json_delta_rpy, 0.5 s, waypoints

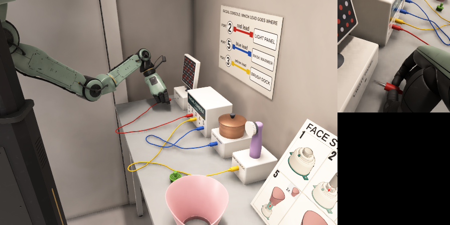R 461 -561 32, 21 -33 -92, -98 -14 -17, 1, tips 23 40 129, 24 68 131, 8 54 74, -13 53 67. Base. Camera -861 -481 639, 89 -6 -45, -9 -100 -5

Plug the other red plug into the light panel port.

{"arm": {"position": {"x": 3.5, "y": -19.3, "z": -1.9}, "rotation": {"roll": 0.5, "pitch": -0.1, "yaw": 0.9}, "grip": 0.00, "thumb": {"thumb_x": 2.0, "thumb_y": 9.3, "thumb_z": -4.2}, "index": {"index_x": 1.2, "index_y": -7.7, "index_z": -4.3}, "middle": {"middle_x": 0.0, "middle_y": 0.2, "middle_z": 0.9}, "ring": {"ring_x": 0.0, "ring_y": -1.0, "ring_z": 0.0}}}
